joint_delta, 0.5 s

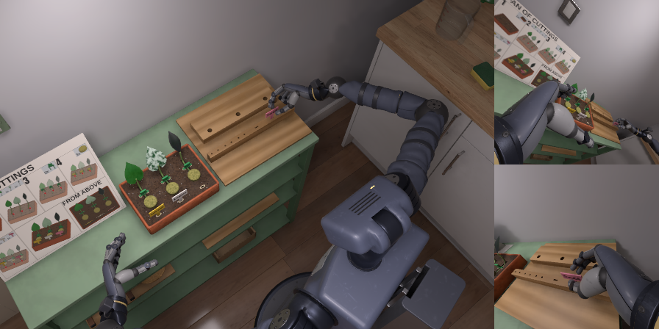R joints 46 82 -60 94 125 -24 15, 568 -379 96, 21 75 -62, 96 -27 0, 18, tips 15 30 124, 24 63 125, 6 63 125, -10 40 66, -21 39 59. L joints 27 26 29 102 87 -93 44, 516 303 254, 1 -98 -19, -100 -2 6, 96, tips 15 12 123, 21 -106 124, 4 -106 125, -13 -107 122, -28 -104 102. Torso joints 616. Base. Camera 56 451 1480, 29 -38 -88, -78 -63 2

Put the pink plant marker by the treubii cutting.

R500491492506477515518499t500502500i499498500m500499500r500501499l500500499 B500500500
